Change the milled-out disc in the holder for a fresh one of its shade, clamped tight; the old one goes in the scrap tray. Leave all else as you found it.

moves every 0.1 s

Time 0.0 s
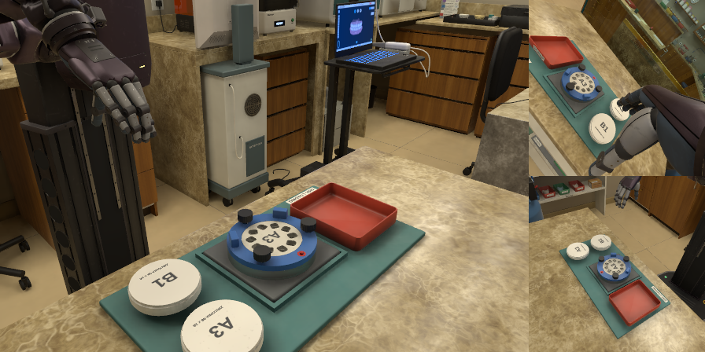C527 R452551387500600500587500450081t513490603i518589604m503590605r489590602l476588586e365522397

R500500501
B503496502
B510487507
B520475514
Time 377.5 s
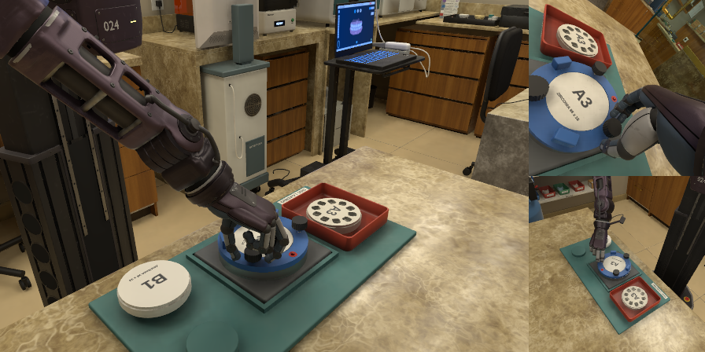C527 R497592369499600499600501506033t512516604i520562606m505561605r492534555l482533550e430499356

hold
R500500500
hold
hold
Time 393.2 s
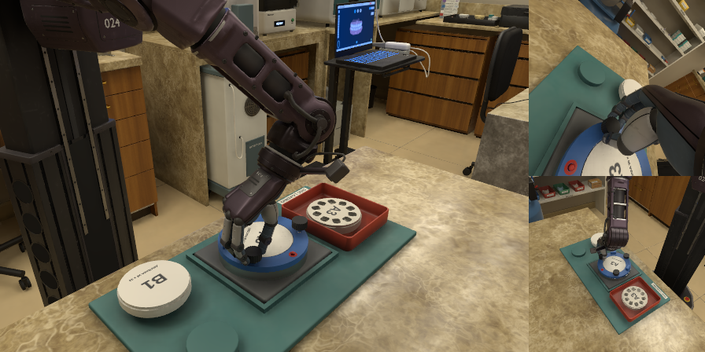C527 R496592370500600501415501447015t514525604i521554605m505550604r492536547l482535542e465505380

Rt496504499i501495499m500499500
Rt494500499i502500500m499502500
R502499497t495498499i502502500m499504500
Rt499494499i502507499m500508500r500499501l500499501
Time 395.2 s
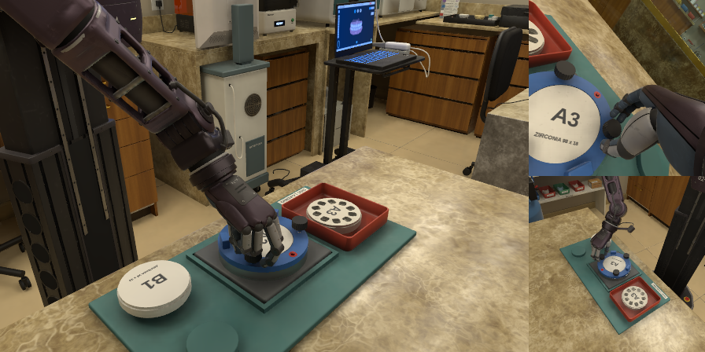C527 R497592369499600500586501449033t512517604i520562605m505562605r492534556l482533550e438497359

hold
hold
R500499501499500500500t500503500i500497500m500498501
R499499500t500512500i500488500m500489501
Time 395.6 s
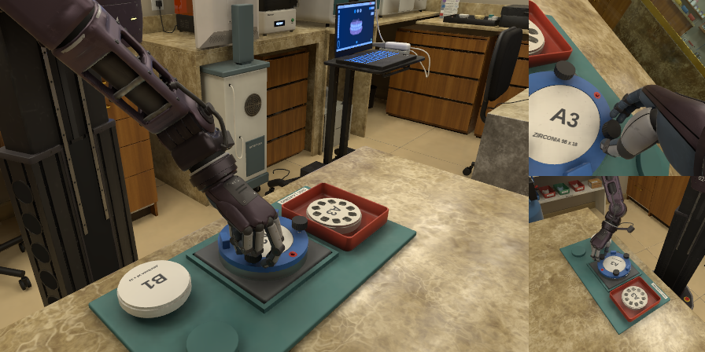C527 R497592369499600500586501449030t512518604i520560605m505561605r492534556l482533550e438497359

R500499500500500500500m500489500e496502498
Rt501509498i499496499m500496498r500500499e496503498
R500500500t503526489i498491496m499492495r500500498l500500498
Rt506543474i497482491m499484490
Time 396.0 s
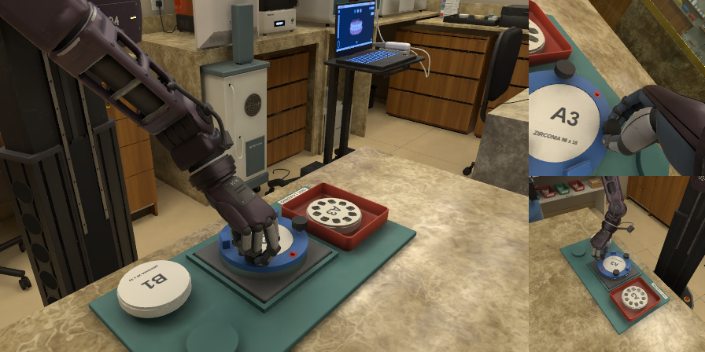C527 R496592369499600500586501449017t513524604i520554605m505553604r492534554l482533549e437498358

R501499500500502500500t508546467i497476488m499480488r500500497l501500498
R502499500500519500500t507544469l501501498
R503498499499541500500t508546467i496472486m499477488r500500498e507522504
R502498499499554500500r500500498l500500498
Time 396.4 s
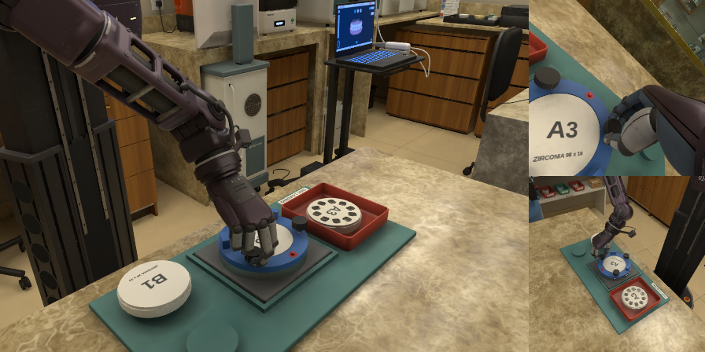C527 R496592369499600501561501421015t512525604i520553605m505552604r492534552l483534547e438502359

R501499498500556500500t509547466r500500498l500500498e526519515
R501499500499539500500t509546467i496476488m499479488r500500498
R500499500499518500500t510545471i496479490m499481490r500500498l500500498
Rt511542474i496481491m499481490r500500498
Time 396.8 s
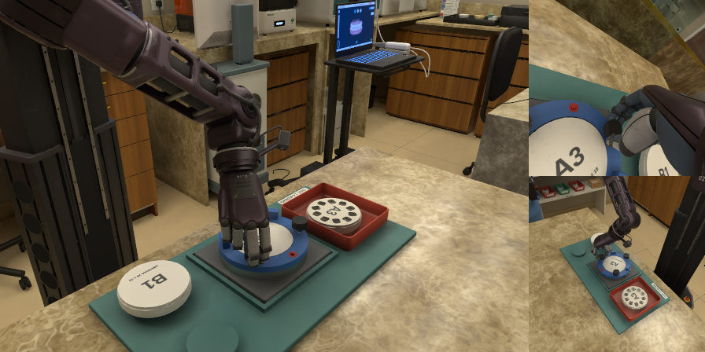C527 R497592369499600501520501402015t508525604i522551604m506553604r492534549l482534544e446507364

Rt512540477i496483492m499482491r500501498l500501498
Rt511538480i494485494m498484492
R501499499500509500500t511534483i493488495m499486493
R500499499500530500500t511534484m500486494r499501499e522495514
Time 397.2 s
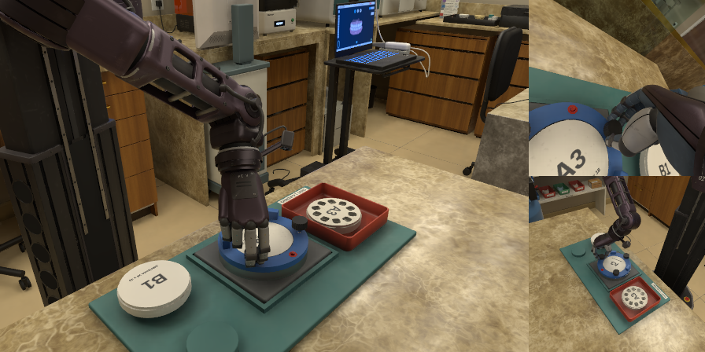C527 R497592369500600501511501401016t509524604i520552605m504553604r492535548l482535543e446508364

R499500499500548500500t511535483e538489526
R499500500499557501500t511536482i497485494e541488532
R499499500499550501500t512537481i497484493m499485493r500501500e531490528
R499499500500529500500t513538480i497483493m499484492
